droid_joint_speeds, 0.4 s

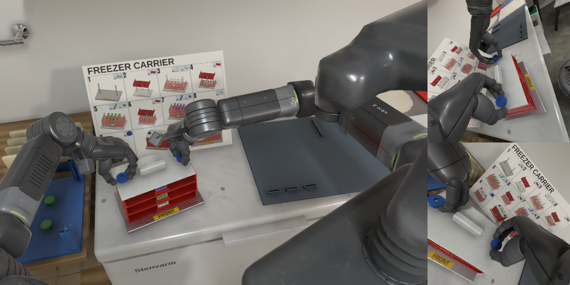R joints 81 20 -88 96 45 -83 81, 525 -20 137, 0 0 -100, 100 -6 0, 25, tips 16 25 125, 24 65 125, 6 65 125, -9 39 58, -22 39 53. L joints 78 36 -78 72 108 -68 -54, 543 140 138, 0 1 -100, -12 99 1, 25, tips 15 -25 124, 24 -65 126, 7 -66 126, -9 -40 58, -21 -40 53. Torso joints 356. Base. Camera -43 246 782, 61 -39 -69, -54 -84 0

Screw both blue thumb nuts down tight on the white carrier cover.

[0.06, 0.29, -0.05, -0.11, 0.75, 1.02, -1.81, 0.71, 0.000, -0.001, -0.002, 0.000, 0.004, 0.000, 0.000, 0.003, 0.000, 0.000, 0.000, 0.005, 0.002, 0.000, 0.005, 0.16, 0.26, -0.35, 0.76, -1.21, 0.57, 2.45, 0.72, 0.000, -0.002, 0.000, 0.000, -0.003, -0.002, 0.000, -0.005, 0.001, 0.000, 0.000, 0.000, 0.000, 0.000, 0.000, 0.001, 0.000, 0.000, 0.000]
